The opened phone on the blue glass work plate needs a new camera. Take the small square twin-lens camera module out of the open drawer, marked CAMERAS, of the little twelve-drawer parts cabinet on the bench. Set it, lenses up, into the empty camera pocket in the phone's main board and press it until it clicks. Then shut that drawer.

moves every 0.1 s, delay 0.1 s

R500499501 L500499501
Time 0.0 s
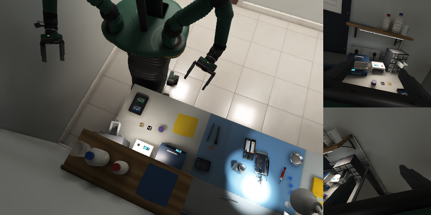C571 R343740405503538408402518504110e386650472 L548744369443519420418497558110e567657432

B499502503
B496506512
B492511524
B489516535
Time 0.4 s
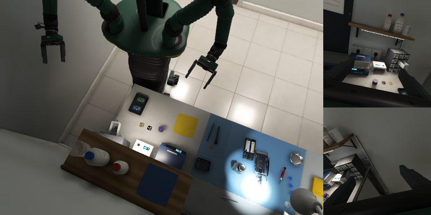C571 R345741402505538408402519502110e387650471 L552744371445519419417498556110e569657433

B485521545
B482525554
B479528562
B476530569
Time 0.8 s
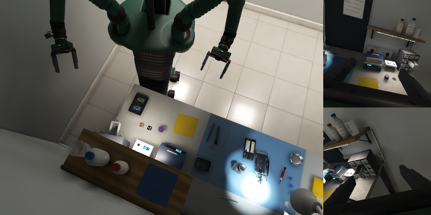C571 R370740387519538410403518487110e399650462 L579744388458519411410498543110e584657450

B475531573
B474532575
B474533575
B475533574
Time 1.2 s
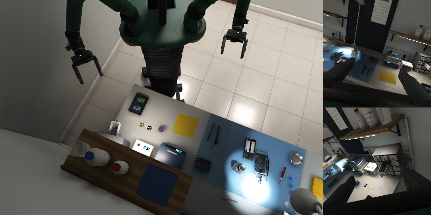C571 R409740372539538416408518465110e419650452 L612744420479519404402497521110e603657481

B476531570
B478529565
B480526558
B483522550
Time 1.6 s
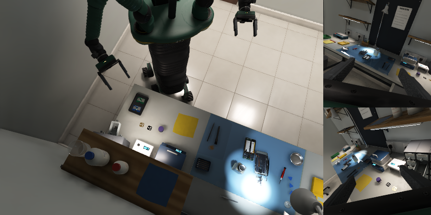C571 R449740367556538426417518447110e442650447 L637745457500519402400497500110e615657515

B487518540
B491513529
B494508518
B498503508
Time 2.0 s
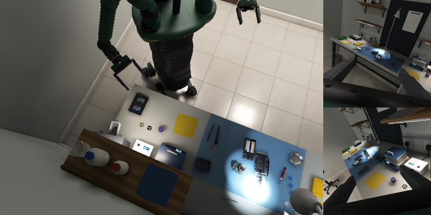C571 R469740368564538433424518438110e455651446 L646745478511519402401497489110e618656536

B504498509
B511494519
B517492532
B522490544
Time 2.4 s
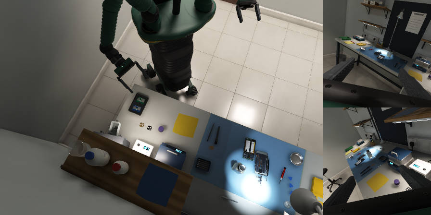C571 R475740362567538436427518434110e458651441 L647744481515518403401498484110e617656538

B527487555
B532485563
B535484569
B536484572
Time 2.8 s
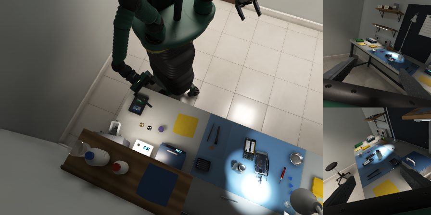C571 R503740342577538449440518422110e470650419 L651744489532519407406497467110e611657540

B536484573
B535484571
B533485566
B530487560
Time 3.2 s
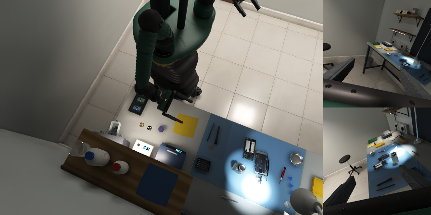C571 R537741325586538465456518412110e492650392 L652744498550519415414498449110e603657542

B526488551
B520490540
B513493528
B507497515
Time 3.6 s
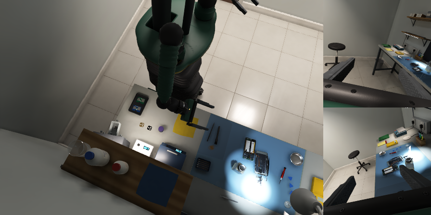C571 R569741316590538481472518406110e512650376 L653744507564519425424498435110e597657541

hold
hold
hold
hold
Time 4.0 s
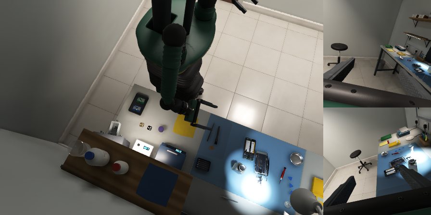C571 R571740317591538482474518405110e516650374 L653744509565519426425498434110e596657541

hold
hold
hold
hold
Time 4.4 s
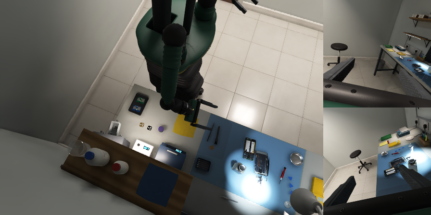C571 R571740316591538482473518405110e515650373 L653744508565519426425498434110e596657541

R491501502500500502460
R481504503500499504460
R466508505500498508460
R455512507500497511460
